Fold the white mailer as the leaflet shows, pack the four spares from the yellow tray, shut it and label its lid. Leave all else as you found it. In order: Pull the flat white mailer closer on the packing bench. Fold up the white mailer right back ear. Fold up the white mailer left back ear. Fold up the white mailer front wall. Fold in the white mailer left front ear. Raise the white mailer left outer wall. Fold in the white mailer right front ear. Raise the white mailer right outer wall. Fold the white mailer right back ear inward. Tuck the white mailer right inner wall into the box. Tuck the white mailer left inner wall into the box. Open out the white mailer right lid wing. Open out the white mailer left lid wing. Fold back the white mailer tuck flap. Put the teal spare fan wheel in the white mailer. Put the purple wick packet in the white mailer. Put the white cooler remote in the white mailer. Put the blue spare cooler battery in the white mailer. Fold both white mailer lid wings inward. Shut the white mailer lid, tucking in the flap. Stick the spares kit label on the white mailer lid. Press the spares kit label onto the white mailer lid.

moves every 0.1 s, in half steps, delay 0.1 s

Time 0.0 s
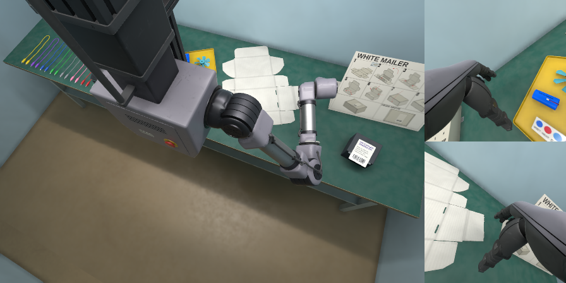C567 R594734399500600500541500591096t515488623i526605624m505606625r484606622l460602603e561700300 L414736518500600500459500409096t515512623i526395624m505394625r484394622l460398603e387709420

hold
R490498524498498500500 L521496497500502502500
R473494564495494497500 L554490490499506506500
R459488597493490496500 L576486489498510508500
R455486607493490496500 L581484488498510510500
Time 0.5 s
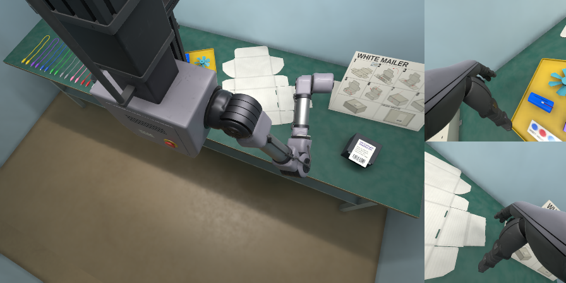C567 R591733407501600498539502592096t515488623i526605624m505606625r484606622l460602603e555708310 L421734516497600499456498410096t515512623i526395624m505394625r484394622l460398603e392710420

R456488603491490496500 L581486486498510510500
R454490602491490494500 L584488484496510509500
R456488603493490494500 L581488486496510507500
R456488601493490496500 L581486486498510508500
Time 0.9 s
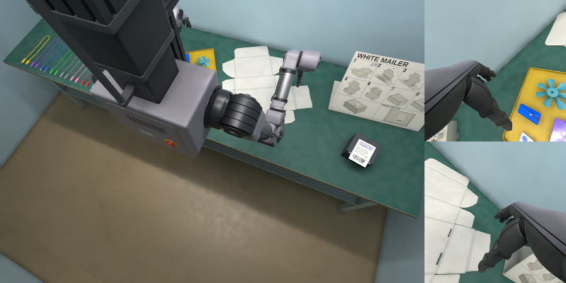C567 R582731429504600492532506595096t515488623i526605624m505606625r484606622l460602603e536717346 L438731513491600498450494414096t515512623i526395624m505394625r484394622l460398603e410710421

R454488602491490496500 L584486484498510508500
R456488603491490494500 L584486484498510510500
R456488601493490494500 L581488486498510510500
R456488601493490496500 L584488484496510509500
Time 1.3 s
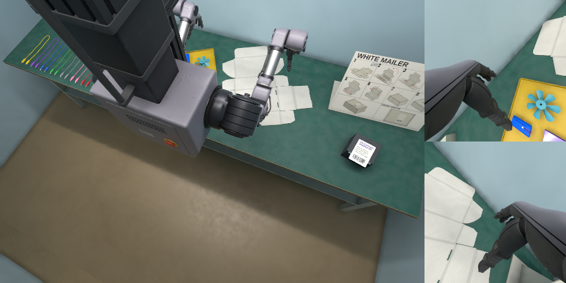C567 R572729450508599486525511596096t515488623i526605624m505606625r484606622l460602603e524711370 L455728510484599497445489417096t515512623i526395624m505394625r484394622l460398603e427706420

R468492575495492497500 L560490489499508506500
R484496535 L530494495500504502500
hold
R499502496
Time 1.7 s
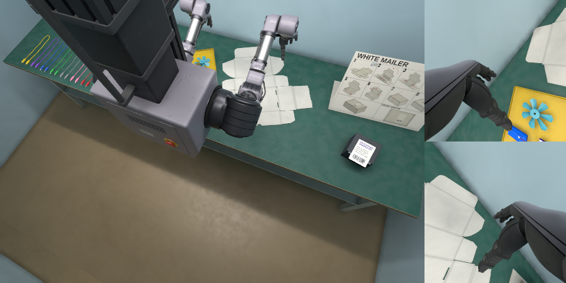C567 R567727463511598483521514597096t515488623i526605624m505606625r484606622l460602603e519702383 L465727508480598497442486420096t515512623i526395624m505394625r484394622l460398603e438702419

hold
hold
hold
B498495503
B494487509
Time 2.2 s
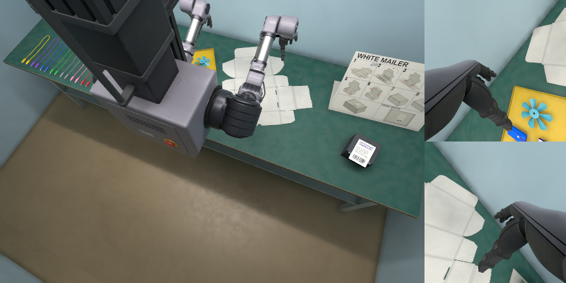C567 R567727462511598483521514597096t515488623i526605624m505606625r484606622l460602603e518702383 L465727508481598497442486420096t515512623i526395624m505394625r484394622l460398603e438702419

B489477515
B485469520
B482461525
B479454530
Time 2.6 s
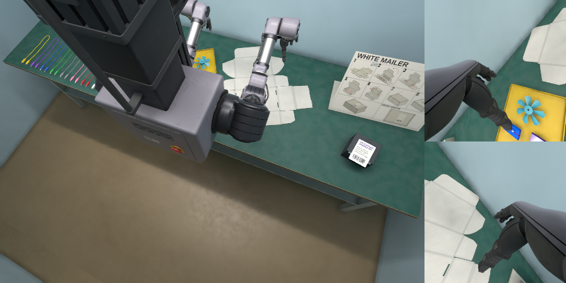C567 R568727460511598484517514597096t515488623i526605624m505606625r484606622l460602603e523702378 L464727502481598496445486418096t515512623i526395624m505394625r484394622l460398603e440702412

B476447534
B474443537
B472438540
B472436541
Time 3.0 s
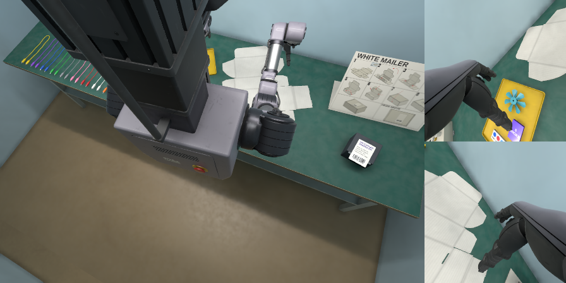C567 R571727453513598485508514599096t515488623i526605624m505606625r484606622l460602603e534702368 L464727485481598494453486413096t515512623i526395624m505394625r484394622l460398603e449702393

B471435542
B471435542
B472437541
B473438540
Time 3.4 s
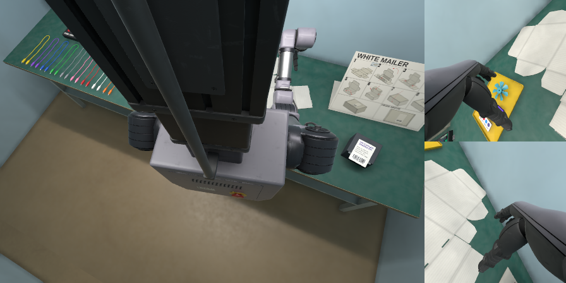C567 R577727445515598487496514599096t515488623i526605624m505606625r484606622l460602603e550702356 L467727464482598492464486408096t515512623i526395624m505394625r484394622l460398603e463702371

B474442538
B476448534
B479455529
B483462524
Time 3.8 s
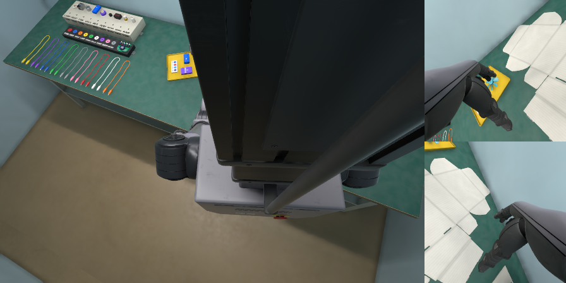C567 R583727439516598488485514598096t515488623i526605624m505606625r484606622l460602603e566702348 L472727445483598490474486404096t515512623i526395624m505394625r484394622l460398603e478702352

B486469521
B490478515
B494488508
B497495503
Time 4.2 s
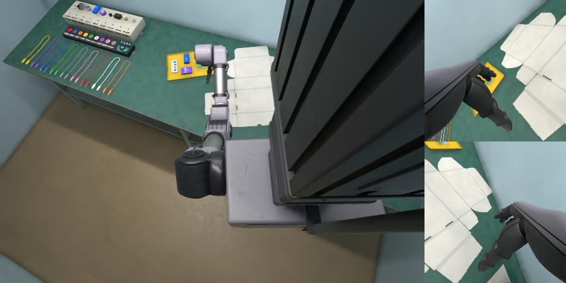C567 R587727436517598489479514597096t515488623i526605624m505606625r484606622l460602603e575702344 L475727435484598489480486403096t515512623i526395624m505394625r484394622l460398603e487702343

hold
hold
hold
hold
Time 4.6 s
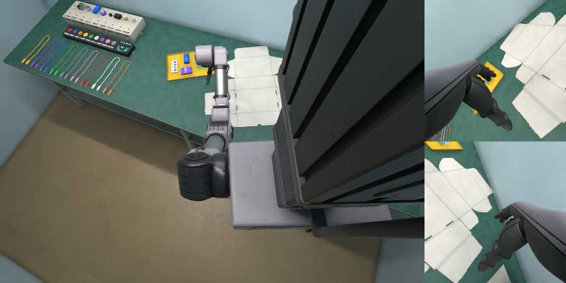C567 R587727436517598490478514597096t515488623i526605624m505606625r484606622l460602603e576702343 L475727434484598489481486403096t515512623i526395624m505394625r484394622l460398603e487702342

hold
R500506500 L500506500
R500516500e500516500 L500516500e500516500
R500532500e500534500 L500532500e500534500
R500546498e500546500 L500546498e500546500
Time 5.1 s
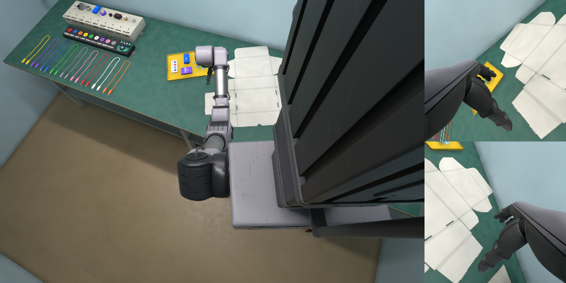C567 R587729436517598490478514597096t515488623i526605624m505606625r484606622l460602603e576703343 L475728435484598489481486403096t515512623i526395624m505394625r484394622l460398603e487703342

R500554500e500548498 L500554500e500548498
R500552500e500546498 L500552500e500546498
R500548500e500546500 L500548500e500546500
R500542500e500544500 L500544500e500544500
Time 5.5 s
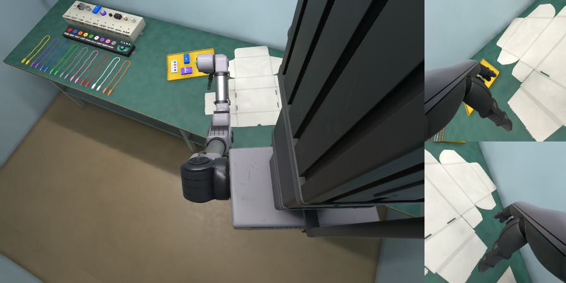C567 R587739435517598489478514597096t515488623i526605624m505606625r484606622l460602603e576713343 L475739434484598489481486403096t515512623i526395624m505394625r484394622l460398603e487713342

R500542500e500544500 L500542500e500544500
R500540500e500542500 L500540500e500542500
R500544500e500544500 L500544500e500544500
R500542500e500542500 L500542500e500542500
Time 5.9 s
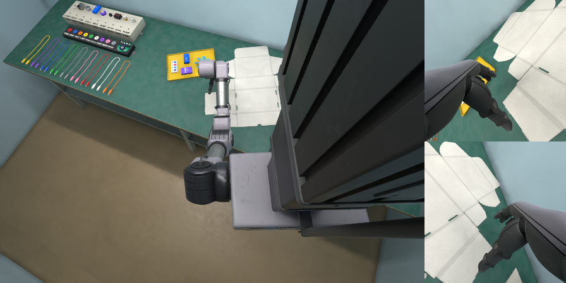C567 R587748435517598489478514597096t515488623i526605624m505606625r484606622l460602603e576723343 L475748434484598489481486403096t515512623i526395624m505394625r484394622l460398603e487722342

R500538500e500540502 L500538500e500540502
R500528502e499538504 L500528500e501538504
R500514502 L500514500
hold
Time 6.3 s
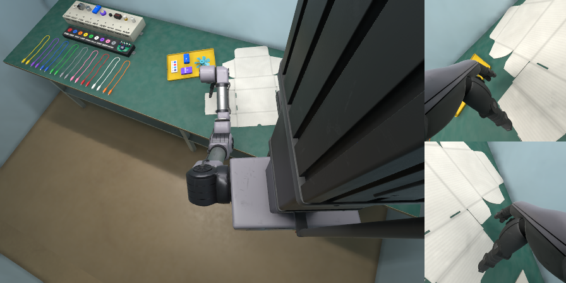C567 R587756435517598489478514597096t515488623i526605624m505606625r484606622l460602603e576731343 L475756434484598489481486403096t515512623i526395624m505394625r484394622l460398603e487731342

hold
hold
R500502498
R502504498 L500506500
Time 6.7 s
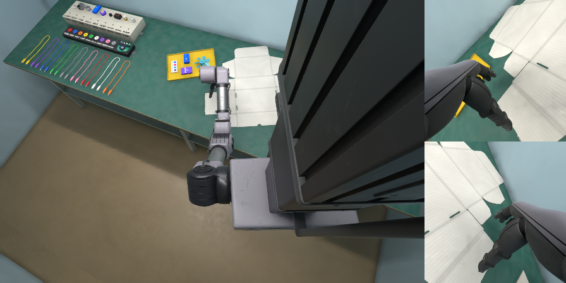C567 R587757436517598490478514597096t515488623i526605624m505606625r484606622l460602603e576732343 L475756434484598489481486403096t515512623i526395624m505394625r484394622l460398603e488732342

R508536500 L508536500
R516574500 L517572498
R519582496 L518582494
R513564495 L512566494
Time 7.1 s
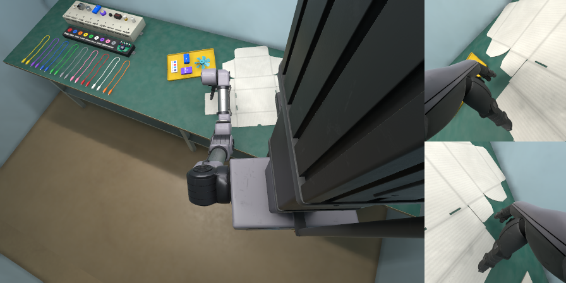C567 R588764436517598489478514597096t515488623i526605624m505606625r484606622l460602603e578733341 L477764434484598489481486403096t515512623i526395624m505394625r484394622l460398603e488733340

R504542499 L504542501
R500530500 L502530500
R501528494 L499528494
Rm500506501 Lm500493501
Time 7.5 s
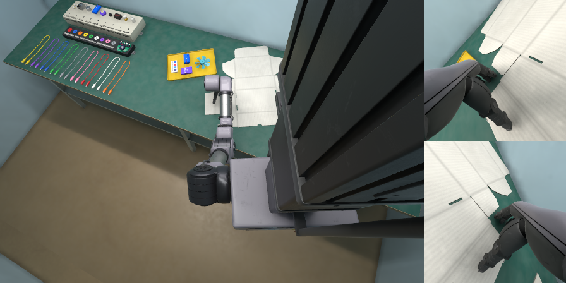C567 R590772436516598492478512597096t515488623i526605625m505601625r484606622l460602603e579736339 L478772435484598491480488403096t515512623i526395625m505399625r484394622l460398603e489735337

Rm500507500 Lm500492501
Ri500502499m500508500 Lm500491501
Rm500510500 Lm500490500
R501514488m500511500 L499514487i500498499m500488500
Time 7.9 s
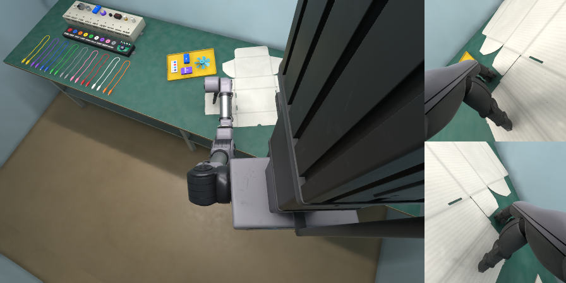C567 R590772436516599494478509597096t515488623i526605625m505601625r484606622l460602603e580737338 L478772435484599494480491402096t515512623i526395625m505399625r484394622l460398603e489736336

R500506484m500512500 L498506483m500487500
R499502477i500501500m500511500 L499502477m500488500
R496502472i500500501m500509499 L496502472m500490499
R486504470 L490504471i500501501
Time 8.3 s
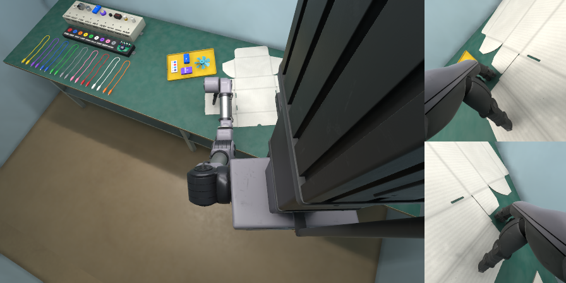C567 R590772434516598492478511597096t515488623i526607624m505609625r484606622l460602603e579737337 L478772433484598492481489403096t515512623i526394624m505391626r484394622l460398603e489737336

R478504470m500499500 L480504473
R481504477i500499501m500496501 L482504481m500504501
Rm500494502 L490502490m500507501
Rm500493502 Lm500508502
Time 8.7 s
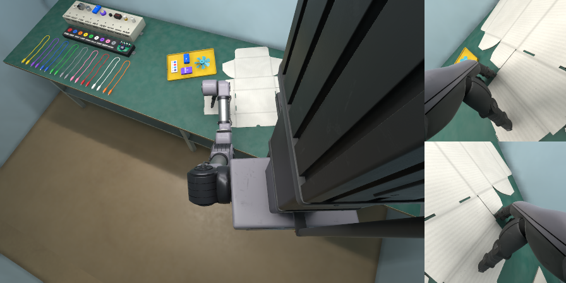C567 R587772429516598491479512597096t515488623i526607624m505615624r484606622l460602603e576740333 L475772428484598491481487403096t515512623i526393624m505383624r484394622l460398603e488739333

Rm500492502 L499504496m500508502
R499504496i500499500m500491501 Li500502501m500508501
Rm500491501 Lm500508501 B497504497
Ri500499500 Lm500508501 B490510491
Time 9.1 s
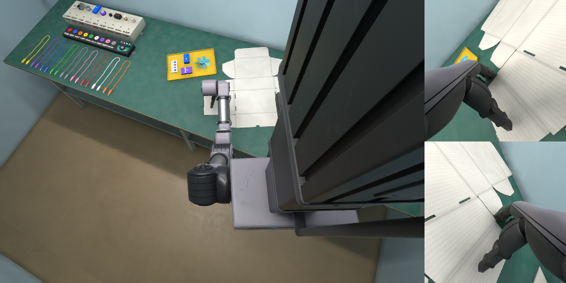C567 R587771429516598491479513597096t515488623i526605624m505610625r484606622l460602603e576739333 L475772428484598490481487403096t515512623i526394624m505389625r484394622l460398603e488739333

Rm500495500 B482517484
Rm500497500 B475524477
Rm500498500 B468531471
Ri500497501m500500501 B462538466
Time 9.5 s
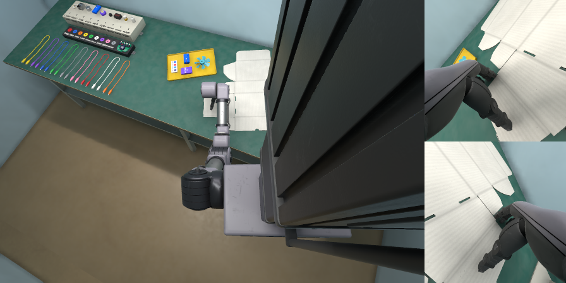C567 R587772420516598490482513598096t515488623i526605624m505603625r484606622l460602603e572739325 L475772424483598491477487404096t515512623i526395625m505395625r484394622l460398603e484739328

Ri500496501 B458542462
Ri499495502m500500501 Lm500501500 B454546458
Ri499495501m500499500 Li500499500 B452549455
Ri499495501 B452549456
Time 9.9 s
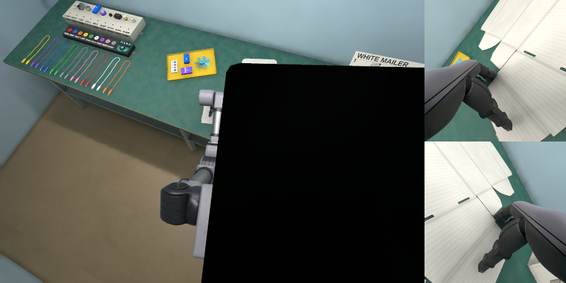C567 R585771396515598488493513599096t515488623i526603625m505605626r484606622l460602603e560739303 L475772412482598493466487407096t515512623i526395625m505395625r484394622l460398603e473739316

Rm500499500 B451550456
Ri499493502 B452548456
Rm500501500 Lm500501501 B455546458
Ri499492502m500501500 Li500502500 B459542461
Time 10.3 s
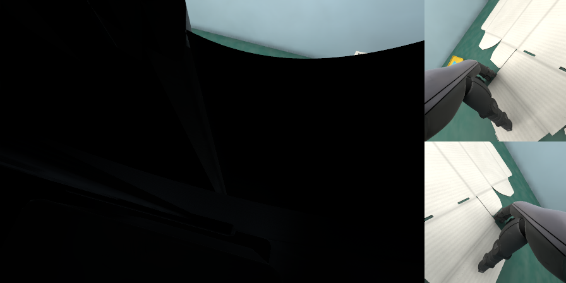C567 R579771368513598487506513599096t515488623i526602625m505605625r484606622l460602603e543739279 L471772398481598495454487412096t515512623i526393624m505394625r484394622l460398603e457739303

Ri499492502m500501500 B463538466
Li500501500m500503501 B467532471
B474525477
Ri499493501 Lm500504501 B481518483
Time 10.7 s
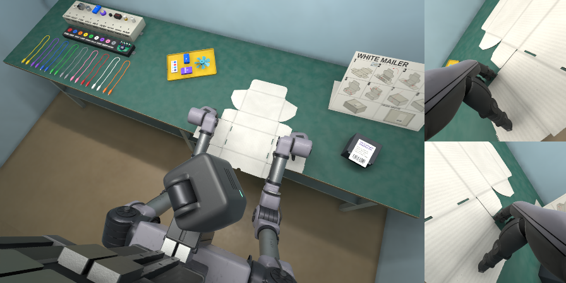C567 R572771347511598486516512598096t515488623i525600626m505606625r484606622l460602603e527739262 L468772388481598497446487417096t515512623i526395624m505392625r484394622l460398603e444739295

Li500501500 B489510490
Li500503501m500505501
Ri499493502 Li500504501
Li500504502
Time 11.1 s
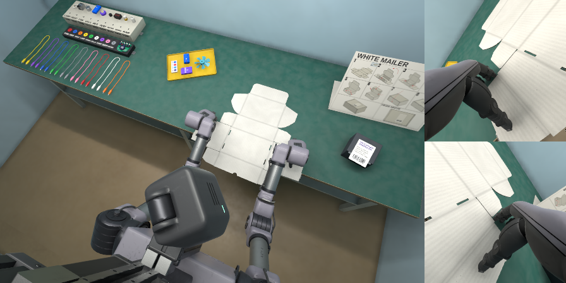C567 R569771340511598485520512597096t515488623i525598626m505606625r484606622l460602603e521739257 L467772384481598498443487419096t515512623i526395624m505393625r484394622l460398603e440739292

Lm500503501
Ri500497500 Li500500501
Ri500498500 Li500498499m500502501
Ri500499500 Li500497498m500501500
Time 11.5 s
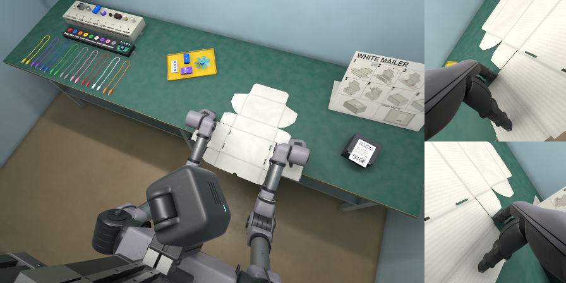C567 R570771340511598485519513597096t515488623i525596627m505606625r484606622l460602603e521739257 L467771385481598498443487419096t515512623i526398626m505395626r484394622l460398603e440739292

hold
Li501495498
Ri500499500
R500500498500500500500 L501500496500500500500i501494498m500500501
R503486497504500501500i500499500 L512486491499508496500
R509468498510498502500 L526468483498518489500i501494498
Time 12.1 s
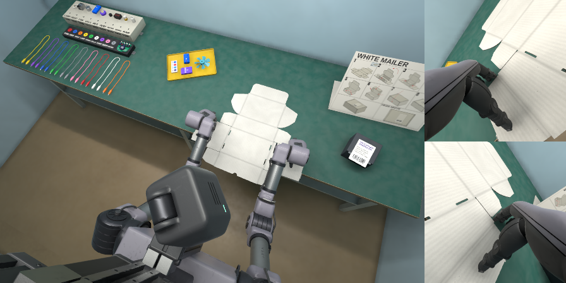C567 R570771340511598485519512597096t515488623i525597626m505606625r484606622l460602603e521740257 L467771384481598498443487419096t515512623i526397625m505395626r484394622l460398603e440739292

R510466510519492504500i501507499 L534466477498526483500i500499500m500499499
R510476521528488504500i501509498 L536480467497528477500i500502501
R505488522532486505500 L534494459498530475500
R505490522534484506500 L532496458498530473500
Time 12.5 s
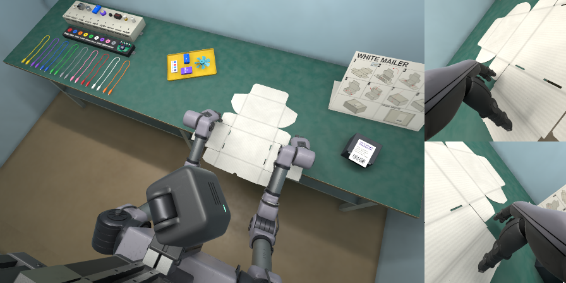C567 R571766343509600499514500599096t515488623i526602625m505606625r484606622l460602603e524741254 L474766380492600499429494429096t515512623i526393624m505394626r484394622l460398603e440740291

R507488524534484506500 L534496459498530471500
R506488526534484506500i500501500 L534494461498528471500
R506490526534484506500 L534496459498530473500
R507492524534484506500 L534496459496530472500
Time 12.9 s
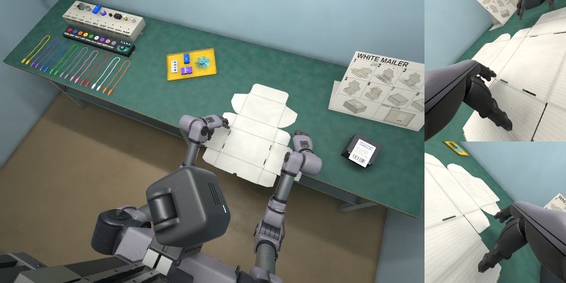C567 R572763349504597523503477597096t515488623i526605625m505606625r484606622l460602603e530743249 L482765371511599498416509446096t515512623i526395624m505394625r484394622l460398603e436744287

R509492525534484506500 L536496461496530472500
R506492526534484506500 L535494463498528471500
R506492526534484506500 L533496463498528473500
R506492526534484506500 L534498461498530473500
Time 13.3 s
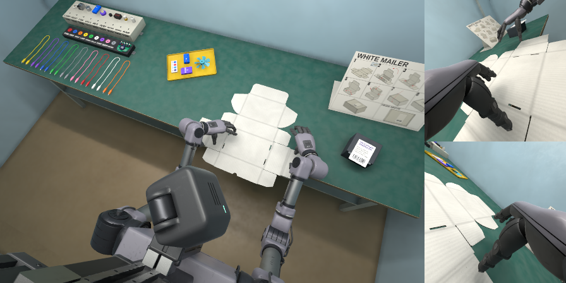C567 R573761355496589545493455589096t515488623i526604625m505606625r484606622l460602603e537743244 L490764362529595492410525465096t515512623i526395624m505394625r484394622l460398603e432746285

R508492527534484506500 L530508468497524479500
R508492527534484506500 L523520479496516489500
R507496524532484505500 L515532489496510499500
R505500524530486505500 L509534496497504505500
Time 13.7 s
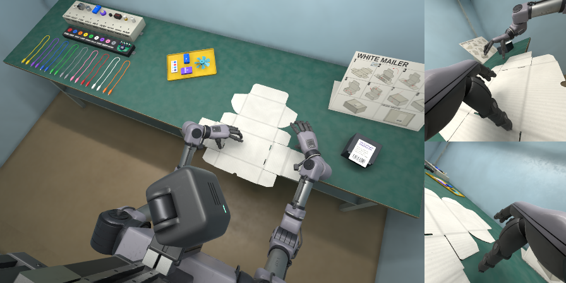C567 R574759361487575564486434574096t515488623i526604625m505606625r484606622l460602603e545741243 L496765355541590485409537480096t515512623i526395624m505394625r484394622l460398603e430746285

R497514520519490504500 L502524500499500506500
R491530512510496502500
R484528507
R484514507
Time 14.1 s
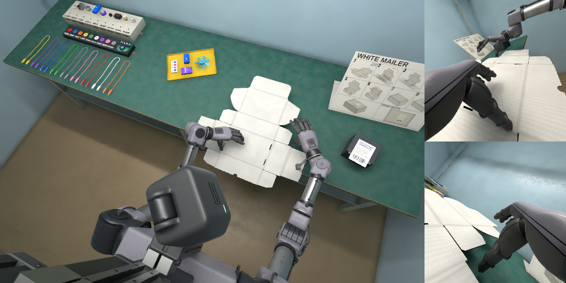C567 R574761366480565574483424562096t515488623i526604625m505606625r484606622l460602603e550737247 L498770355538591483408534481096t515513623i526395624m505394625r484394622l460398603e432746286

R482504508 L500502500500500500500
R477504509
R473504510
R473502510 L498504500500500500500t499499500
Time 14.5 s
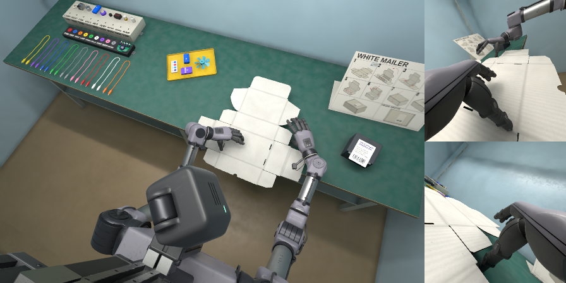C567 R571762367480565574483424562096t514489623i526604625m505606625r484606622l460602603e547737248 L498770355537591483408534482096t516513623i526395624m505394625r484394622l460398603e432745286

R480502506t502498500 L502508500498500510500
L506514501495500521500
L510514500494500527500
L508514500495500530500
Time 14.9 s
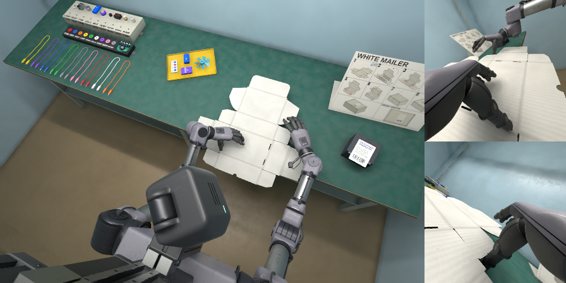C567 R567762369480565574482424562096t513488623i526604625m505606625r484606622l460602603e545738249 L498771355530594481405526481096t516513623i526395624m505394625r484394622l460398603e435744287

Rt503498500 L506514499496500528500t498497501
L504516499494500525500
Rt504499500 L502514498495500523500t497496501
R496504499502500502500 L501514496495500523500
